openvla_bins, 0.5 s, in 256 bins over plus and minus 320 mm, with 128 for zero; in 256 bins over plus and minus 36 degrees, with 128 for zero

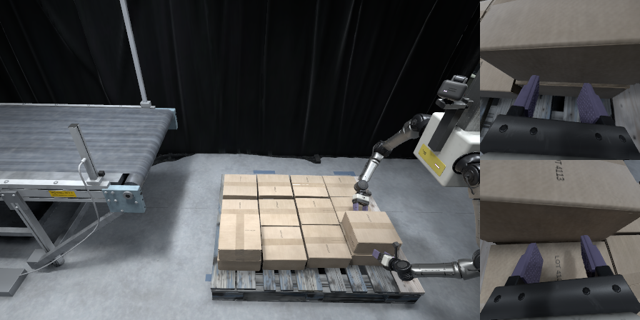R 795 336 1752, -20 90 -38, -93 -29 -20, 60. L 790 532 1493, -18 -12 98, 94 28 21, 60. Base. Camera 1621, 2 -80 -60

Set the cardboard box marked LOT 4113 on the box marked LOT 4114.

128 134 120 128 128 128 163 128 122 136 128 128 128 163 128 128 128
